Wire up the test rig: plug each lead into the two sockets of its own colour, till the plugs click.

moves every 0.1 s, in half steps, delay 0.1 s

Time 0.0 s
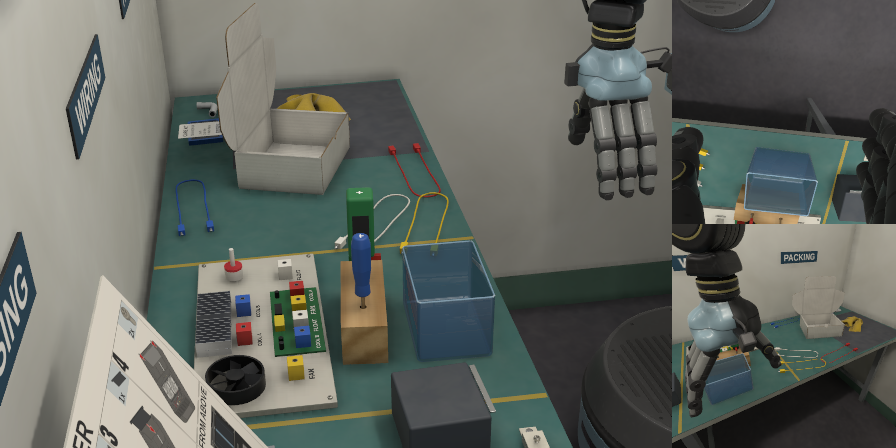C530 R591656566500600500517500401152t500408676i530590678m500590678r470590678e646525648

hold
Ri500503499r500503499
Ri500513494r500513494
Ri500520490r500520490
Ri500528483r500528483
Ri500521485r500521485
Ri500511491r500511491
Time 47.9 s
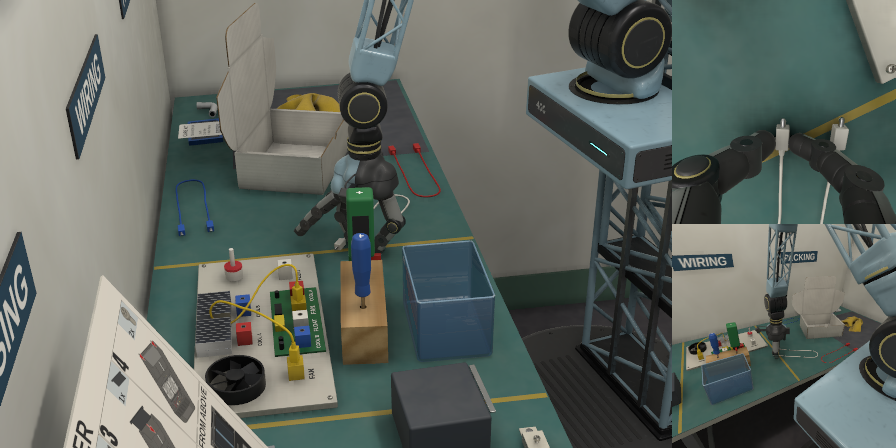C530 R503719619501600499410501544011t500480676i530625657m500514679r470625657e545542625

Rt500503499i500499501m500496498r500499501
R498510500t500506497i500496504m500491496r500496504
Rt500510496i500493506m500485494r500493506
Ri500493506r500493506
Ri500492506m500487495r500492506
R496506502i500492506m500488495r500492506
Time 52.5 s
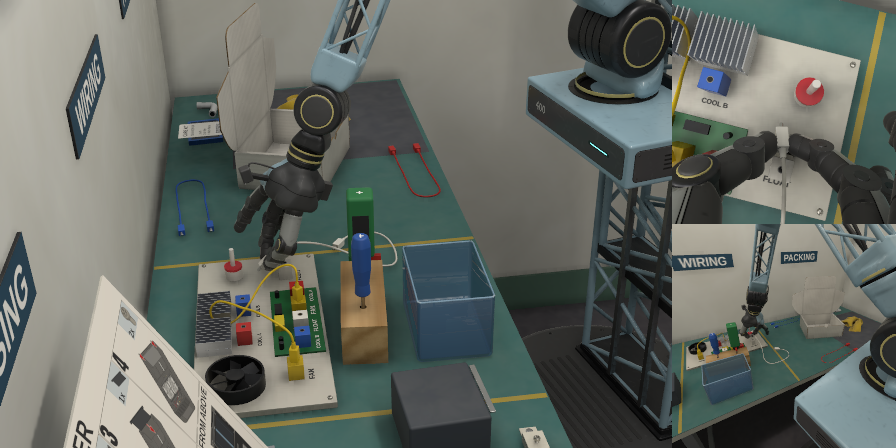C530 R460707593465593488467500594005t500483674i530600674m500512677r470600674e546545617

R505416484518468471500i500496502r500496502e537482478
R512414471522466467500e531490474
R523428449526464467500
R534450430530462469500
R540470414532460470500
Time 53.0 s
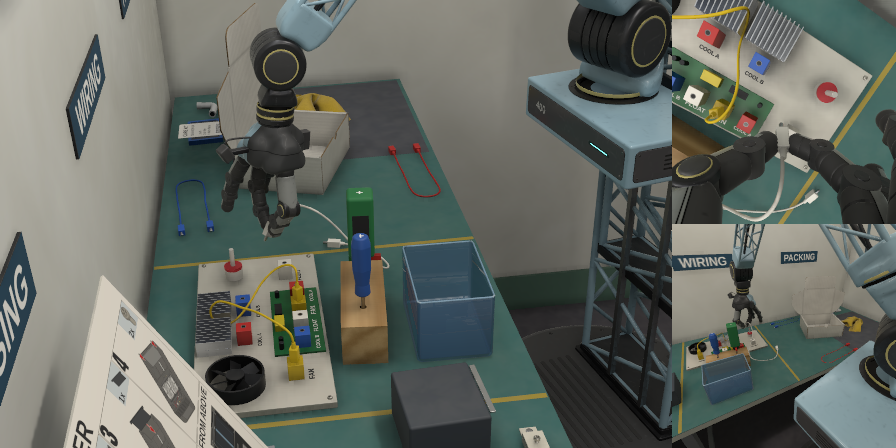C530 R463688587491600496442498582005t500483674i530595676m500512677r470595676e553542611

R543486404533462472500
R533498400533462476500
R521506397535462478500
R512534415535466482500
R505570442531470486500
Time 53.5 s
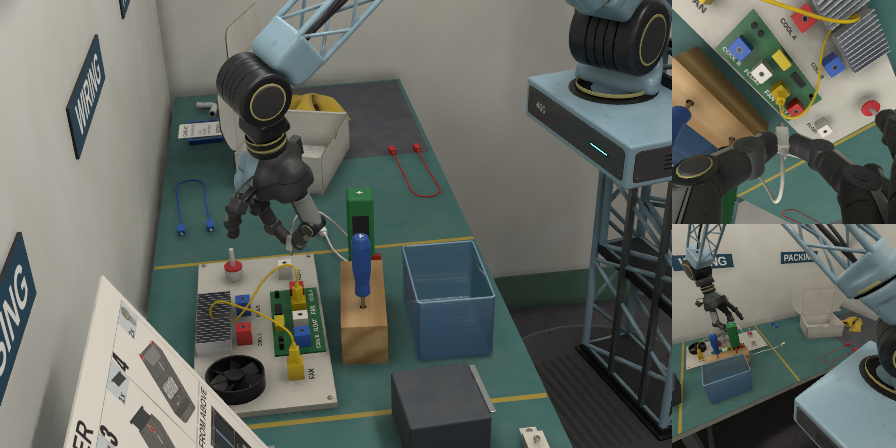C530 R472684563511596527417494555005t500483674i530595676m500512677r470595676e552556590

R502584470521480489500
R501576486
R500552496502498500500
R500532500
R500516500
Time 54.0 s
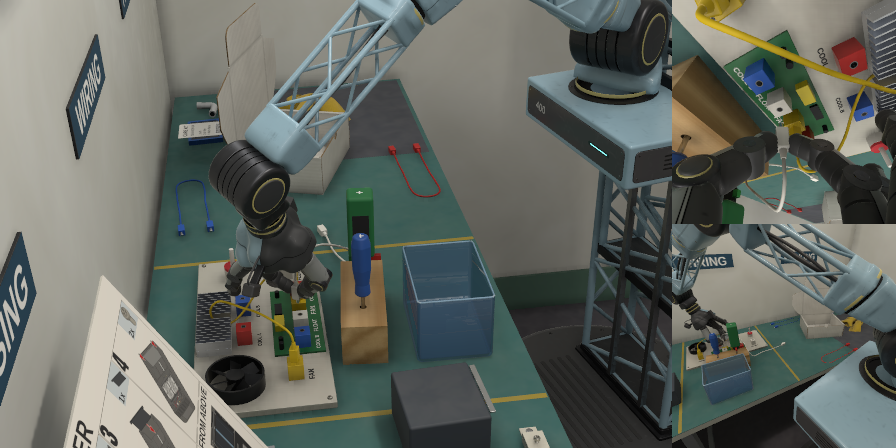C530 R473701554513589543409494541005t500483674i530595676m500512677r470595676e546576576

R500506502
hold
hold
R502502498498500502500
R504506498498500504500
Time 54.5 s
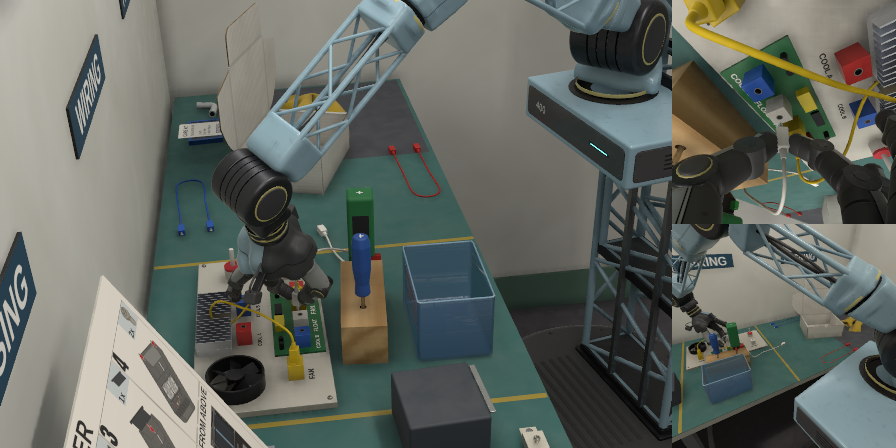C530 R473704554513589543409493541005t500483674i530595676m500512677r470595676e546576575

R504506500
R502506500500500502500
R500508500
R500508500
R500508500
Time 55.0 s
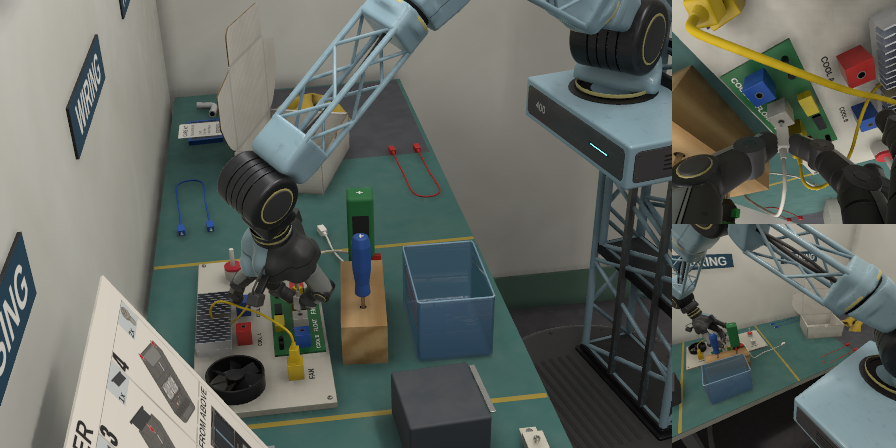C530 R474705554511590542409492541005t500483674i530595676m500512677r470595676e546576575

R500506502
R502506504
R504506506
R502506504
R500508502
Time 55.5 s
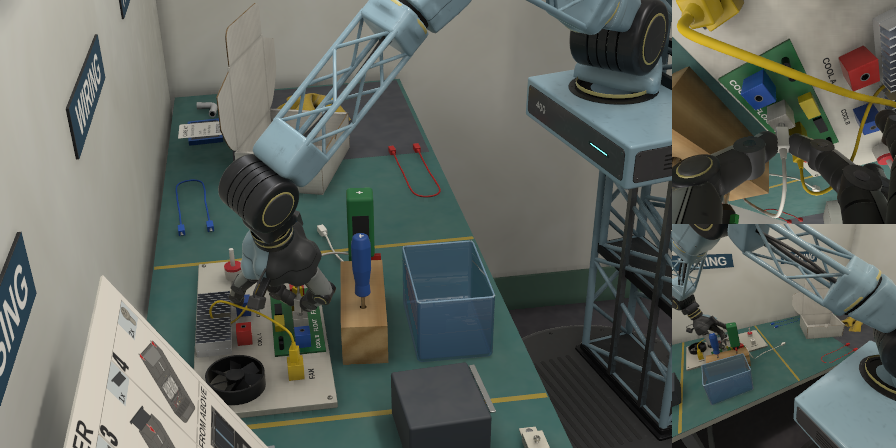C530 R474707555511590542409492541005t500484674i530595676m500512677r470595676e546577575

R500510500
R500512500
R500514500
R500516500t500534481m500447460
hold
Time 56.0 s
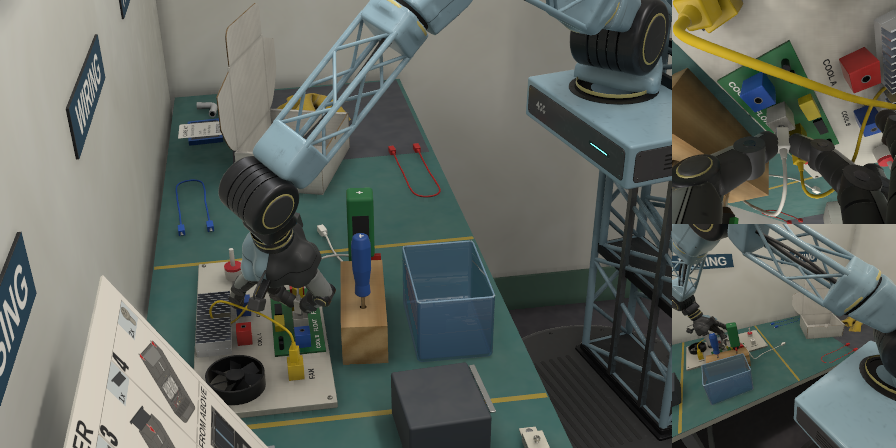C530 R474707555511590542409491541005t500484674i530595676m500512677r470595676e546577574

hold
R502520502
R502524502
R502522500t500535480m500448461
R500518500
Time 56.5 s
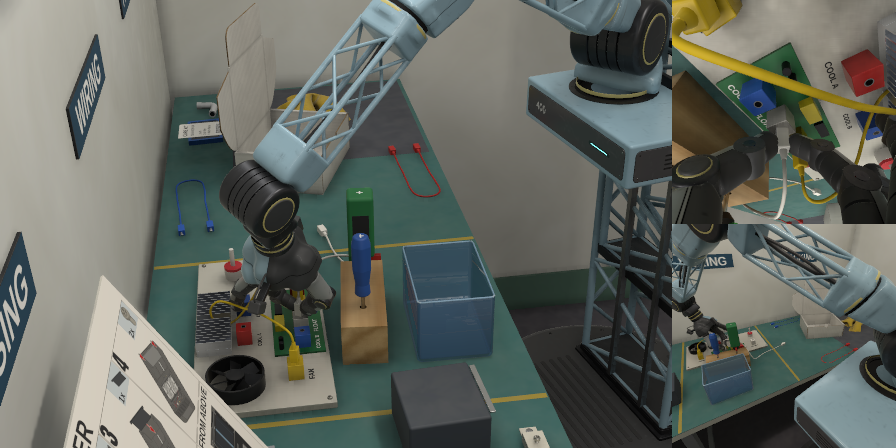C530 R474709555511590542409491541005t500484674i530595676m500512677r470595676e546578574

hold
hold
R500520500
R500522500
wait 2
R500508500
R500496500
R500494500
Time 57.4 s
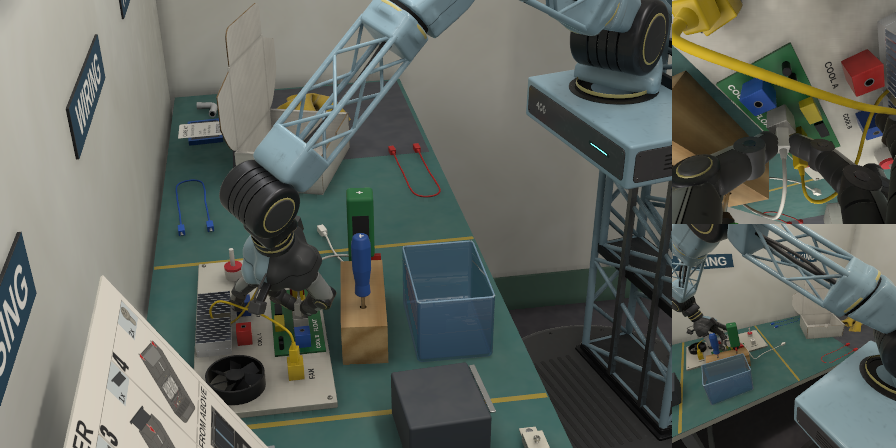C530 R474708555511590542409491541005t500484674i530595676m500512677r470595676e546578574

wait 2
R500500500t500519491m500470484
R500506500t500501500m500499500
Rt500499500m500500501
Rm500500499
R500504500t500499499m500499499
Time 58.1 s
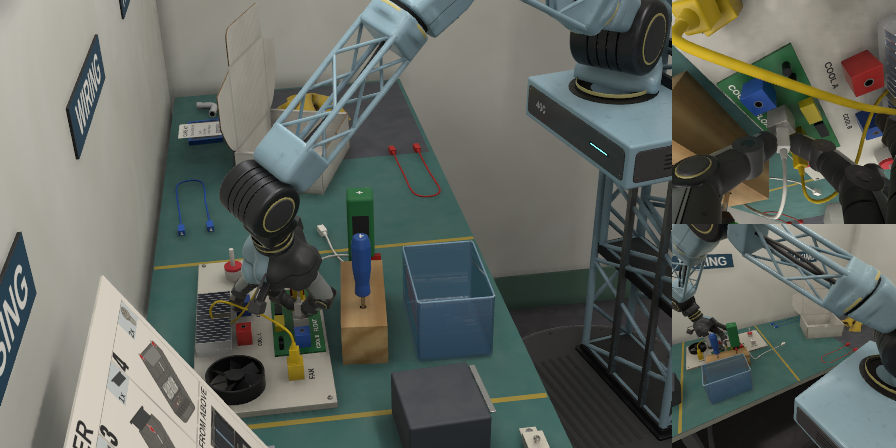C530 R474709554511590542409492541010t500482675i530595676m500515678r470595676e546578574

R500500502t500499500m500500499
R500498502t500496500m500503500
R500496500m500503499
R500492498
R500486496i500513493m500504500r500513493
R498476494t500499501i500517491m500504501r500517491
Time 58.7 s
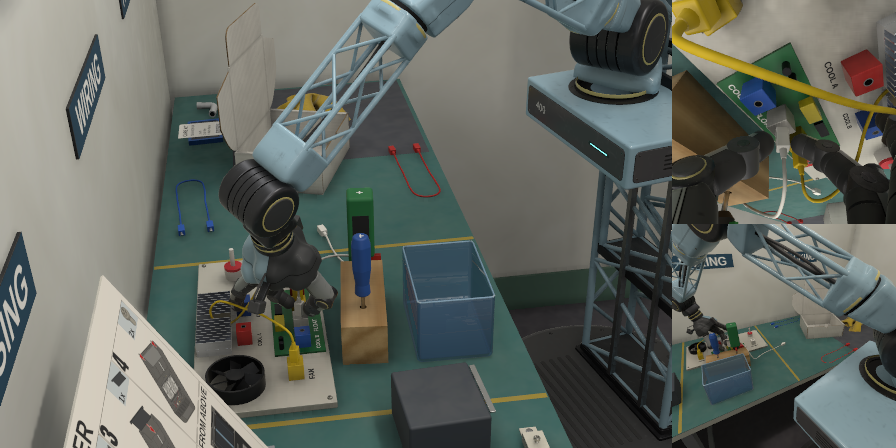C530 R474708554511590542409492541016t500478674i530595676m500517677r470595676e546578574

R496468492i500520488r500520488
R498466494i500516489r500516489
R500464502i500513490r500513490
R499446516
R496428534i500504496r500504496
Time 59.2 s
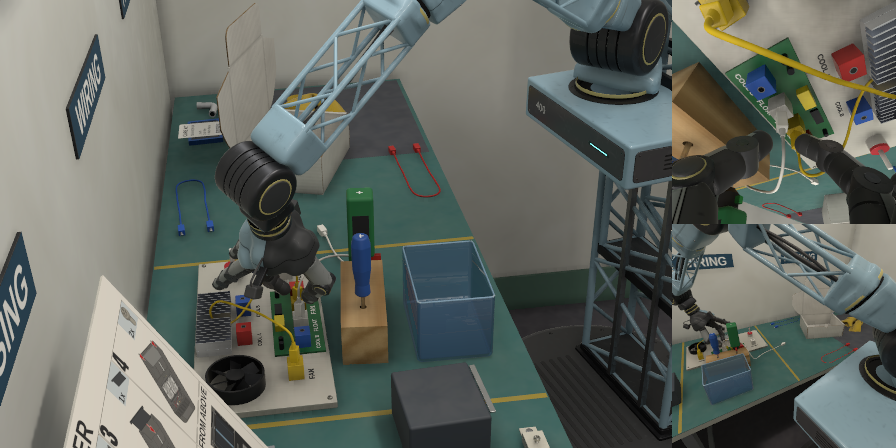C530 R473700553511590542409491541021t500477675i530620661m500521678r470620661e548574576

R499428560498504500500i500502498r500502498
R502444582498512500500
R501464598496528500500
R499480604494542502500
R499494608494548504500
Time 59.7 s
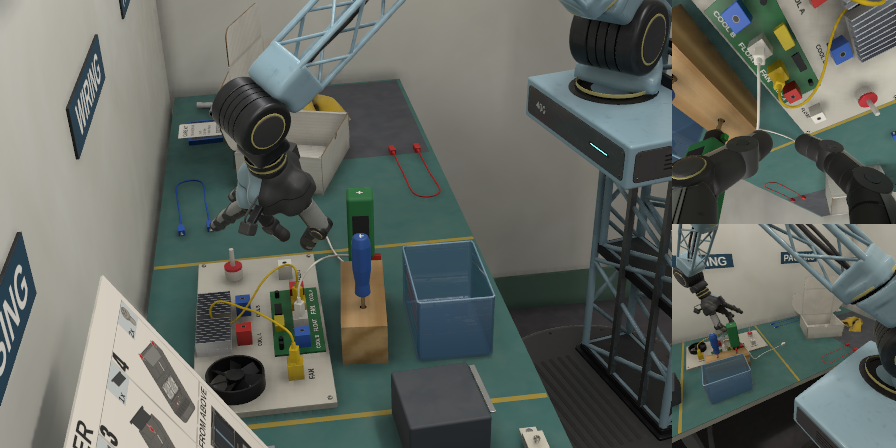C530 R474684570514591539414492550021t500477675i530624657m500521678r470624657e551559587

R501502608494550504500
R503508608494548504500
R505512608494548504500
R509514609494548506500
R511512607494548508500
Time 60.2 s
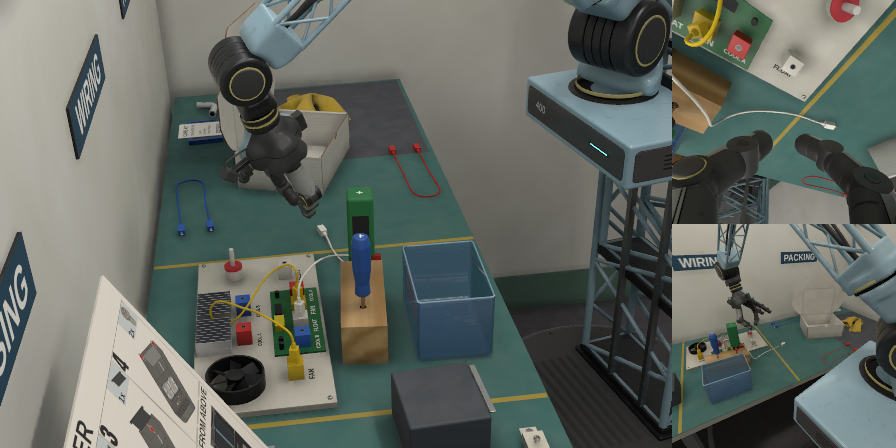C530 R475685599525594524445494583021t500477675i530624657m500521678r470624657e548551602

R513512607496548508500
R517512605496548508500
R521512605498546506500
R525510605498546506500
R527512603500546508500
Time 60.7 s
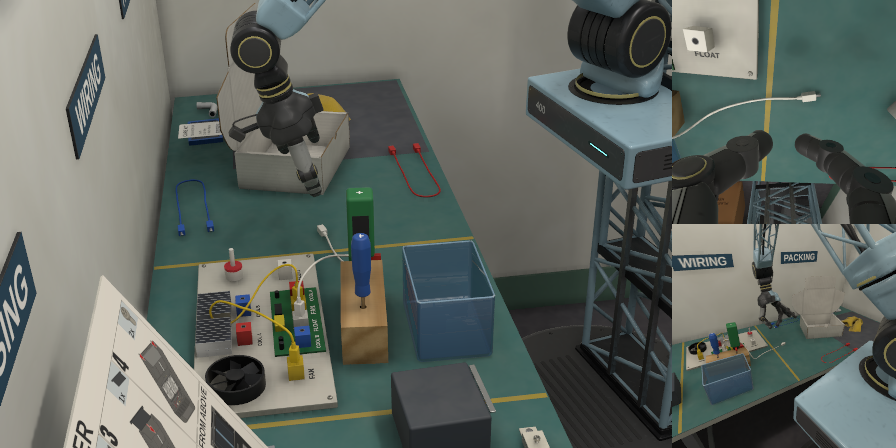C530 R479689627526596508487495599021t500477675i530624657m500521678r470624657e547545616

R531512602500544508500
R535512600500544508500
R537512600502544508500
R539512598502544508500
R541510596504542508500
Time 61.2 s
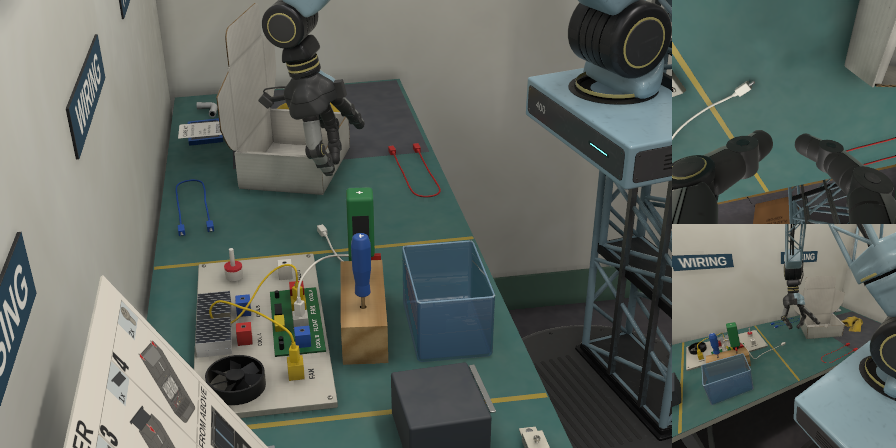C530 R489693657519598496534497594021t500477675i530624657m500521678r470624657e548539631

R543512596504542506500
R545512596504542506500
R547512595504542506500
R547510595506542506500
R547512593506542506500
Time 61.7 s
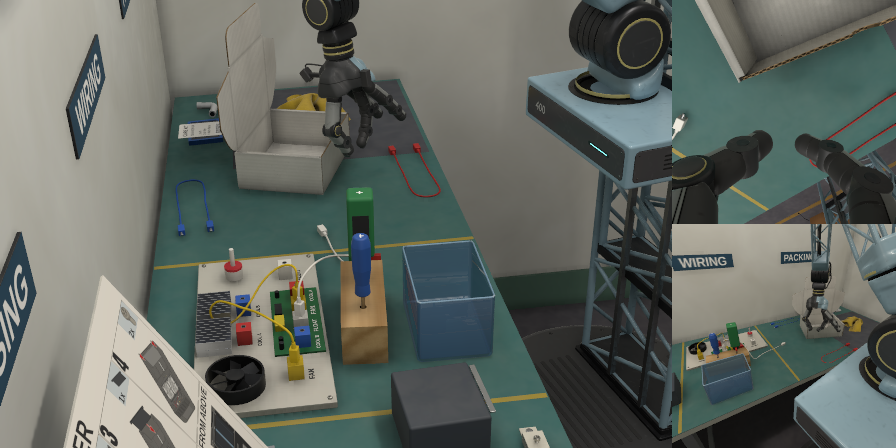C530 R500696680511599493565499576021t500477675i530624657m500521678r470624657e548537640

R547512593506542504500
R547514595506542504500
R545516592508540504500
R541520590508540504500
R540522586508540504500
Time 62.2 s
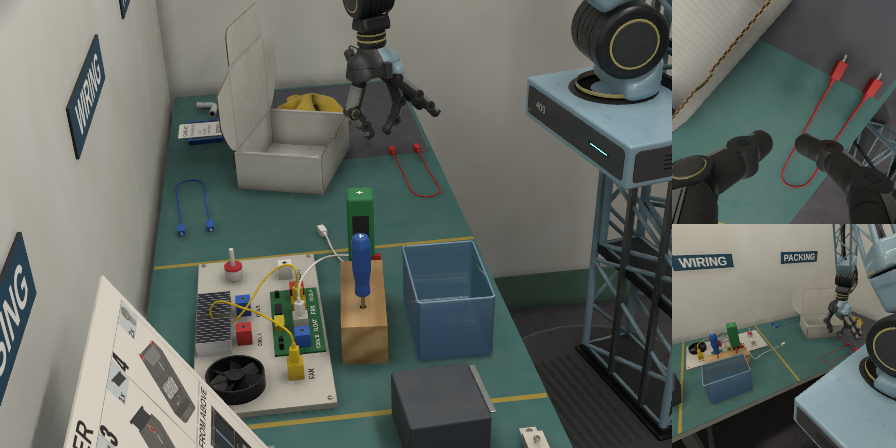C530 R514700708503600495591500542021t500477675i530624657m500521678r470624657e546537655

R534526574506536502500
R525526557506530502500
R512524535504520500500
R505518518504512500500
R504510506502506500500
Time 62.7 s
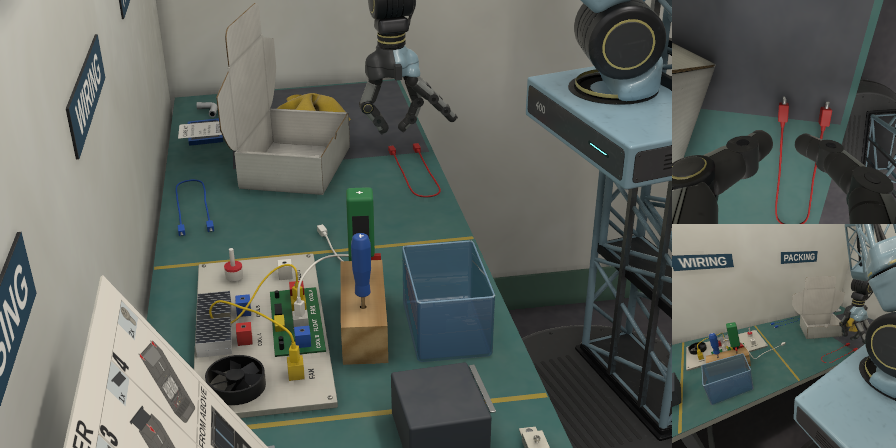C530 R520706723500600498599500516021t500477675i530624657m500521678r470624657e541541663

hold
R500500500
hold
hold
hold
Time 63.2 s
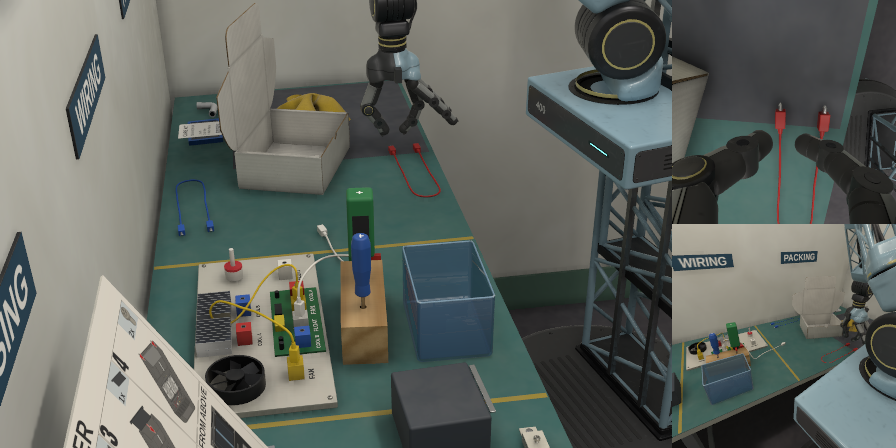C530 R521708724500600499599500514021t500477675i530624657m500521678r470624657e540542664

R498508500
R498520500
R496532500500498500500
R496536500500496500500
R498538500
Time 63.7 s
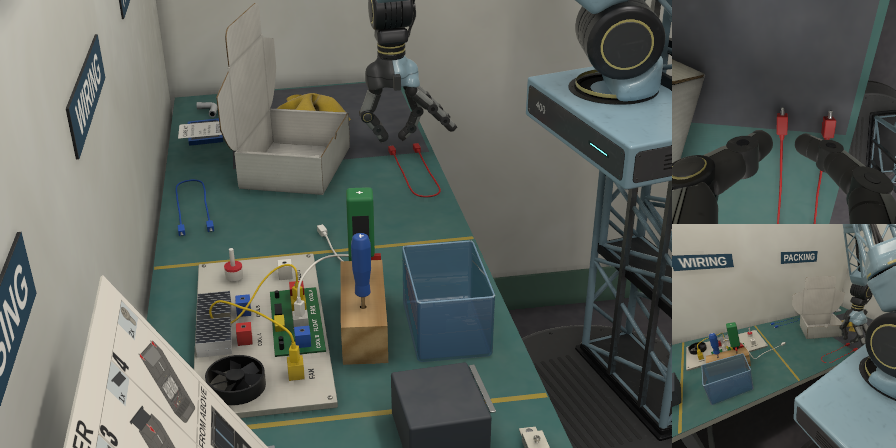C530 R520713724500600499599500515021t500477675i530624657m500521678r470624657e537544666

R500534500
R500526500
R500516500
hold
Rm500499500
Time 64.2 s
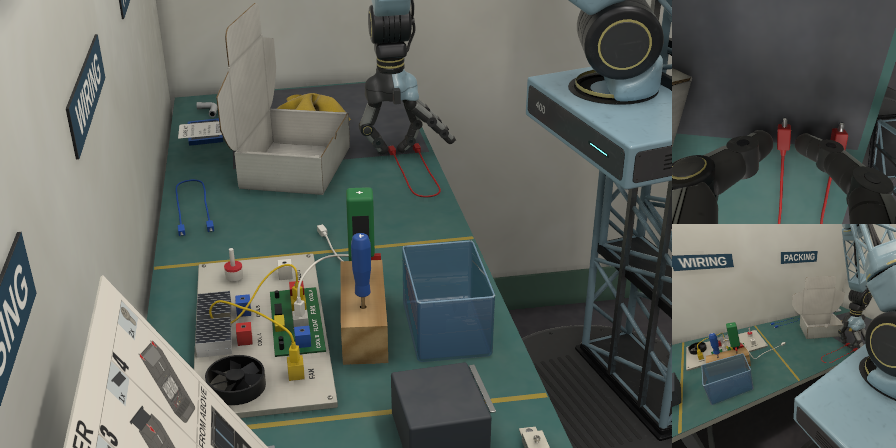C530 R520719724500600499599500516021t500477675i530624657m500521678r470624657e533549671

R502504500t500504500m500496500
hold
R500504500500500500500m500496500
Rt500504500m500496500
Rt500504500m500496500
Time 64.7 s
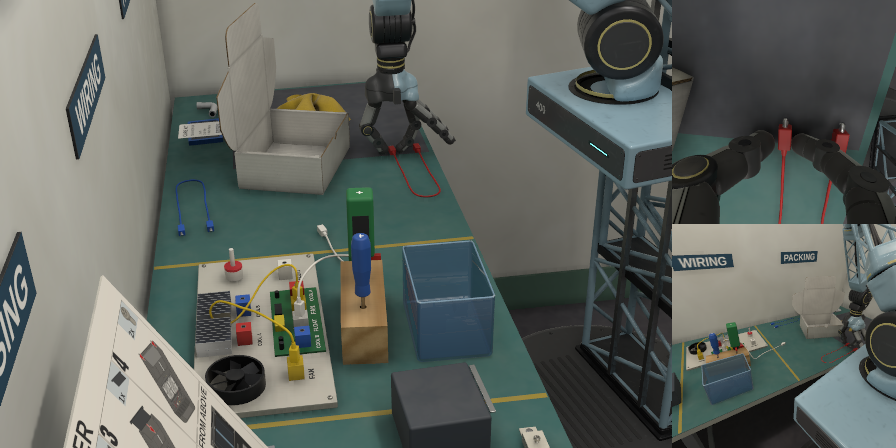C530 R519719724499600499599501516015t500479675i530624657m500517678r470624657e534548671

Rm500496500
Rt500504500m500496500
R504506500t500505500m500501500
Rt500503499i500499501m500496498r500499501
Rt500506497i500494505m500490496r500494505
Rt500509496i500493506m500485494r500493506
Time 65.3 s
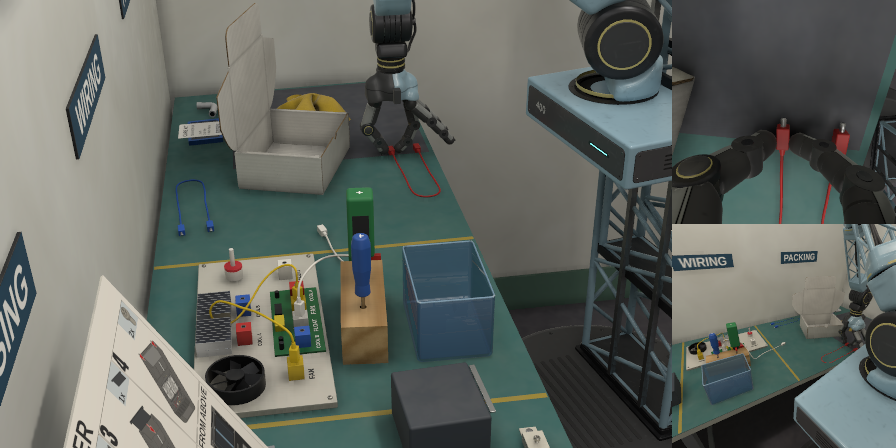C530 R519719724499600499599501516011t500480676i530624657m500515678r470624657e534548672

Ri500492506m500487495r500492506
Ri500492506r500492506
R504506500i500492506r500492506
Ri500492505r500492505
R504508500i500492505r500492505
